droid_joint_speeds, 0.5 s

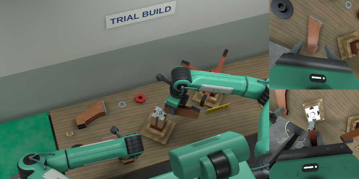R joints 76 37 -73 112 -96 100 31, 519 -128 1020, -2 4 -100, 67 -74 -4, 18. L joints 68 35 -96 126 -140 91 112, 477 106 881, 42 6 -91, 31 -95 8, 80. Torso joints 672. Base. Camera -244 327 2368, 55 -20 -81, -32 -95 2

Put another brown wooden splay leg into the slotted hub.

[-0.02, 0.01, -0.08, 0.00, -0.06, -0.04, -0.06, 1.00, -0.04, -0.11, -0.08, -0.10, -0.08, 0.11, 0.05, 0.27, 0.000, 0.000, 0.000, 0.000]
